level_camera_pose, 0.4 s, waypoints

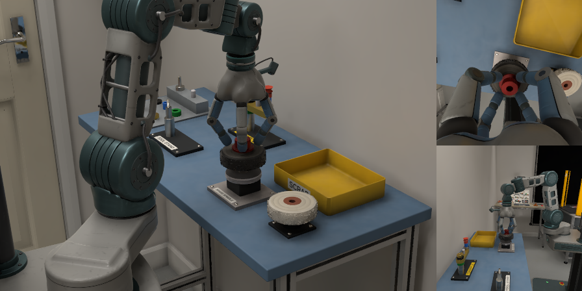R 31 614 1435, 0 100 0, -3 0 -100, 45, tips 0 -32 158, 32 0 157, 0 32 157, -32 0 157. Base. Camera 746, -1 40 92, 100 3 0
R508653609500600500497500400045t500500500i500500500m500500500r500500500 B500500500

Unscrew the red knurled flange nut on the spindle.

R508653609500600500448500415045i500500499
